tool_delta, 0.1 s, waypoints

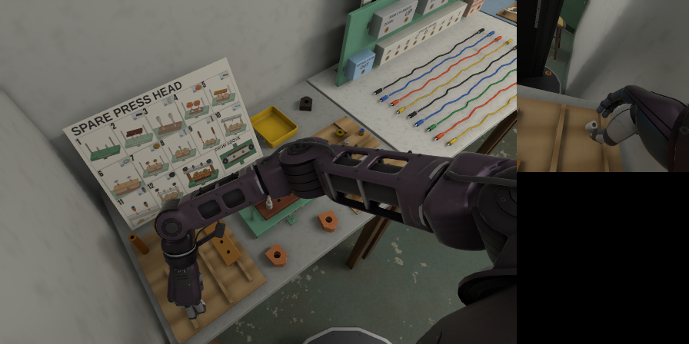R -163 689 168, 1 100 0, 6 0 -100, 27, tips 13 20 105, 20 59 105, 5 59 105, -8 33 55, -18 33 50. Base. Camera 741, -5 81 58, 100 6 0

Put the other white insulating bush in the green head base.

R496504505500500499499t500500500m500500500r500500499l500500500 B501500501
